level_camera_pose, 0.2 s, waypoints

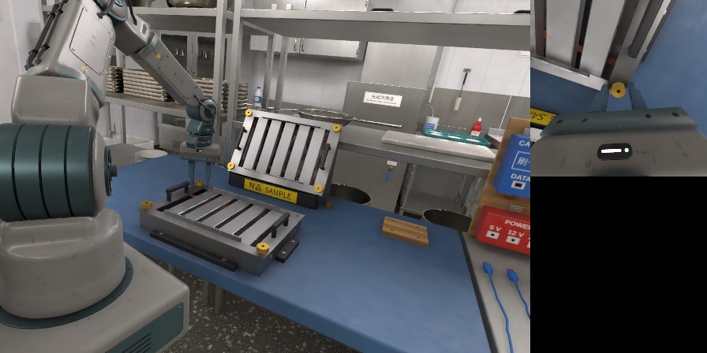R -169 339 873, 0 100 0, -100 0 0, 36. Base. Camera 1221, 3 32 95, 99 -11 0
R458585468500600500400500500036 B500500500

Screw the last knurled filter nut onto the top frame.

R458582468
